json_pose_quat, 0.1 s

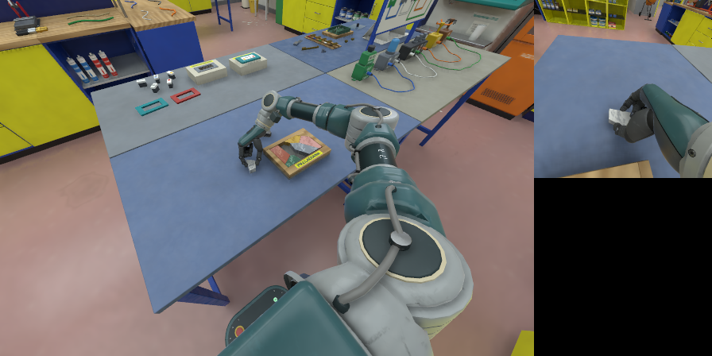R 511 -269 23, -41 20 -89, 45 90 -1, 13, tips 15 28 124, 16 68 125, 7 44 71, -10 40 63, -21 40 57. Base. Camera 113 -49 544, 48 -35 -81, -59 -81 0
{"arm": {"position": [0.511, -0.269, 0.023], "rotation": [0.230, -0.223, -0.946, -0.051], "gripper": 0.013, "thumb": [0.015, 0.028, 0.124], "index": [0.016, 0.068, 0.125], "middle": [0.007, 0.044, 0.071], "ring": [-0.010, 0.040, 0.063], "little": [-0.021, 0.040, 0.057]}, "base": [0.000, 0.000, 0.000]}

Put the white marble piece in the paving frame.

{"arm": {"position": [0.510, -0.271, 0.034], "rotation": [0.227, -0.257, -0.938, -0.058], "gripper": 0.000, "thumb": [0.016, 0.043, 0.120], "index": [0.017, 0.053, 0.121], "middle": [0.007, 0.044, 0.068], "ring": [-0.010, 0.040, 0.060], "little": [-0.020, 0.041, 0.055]}}
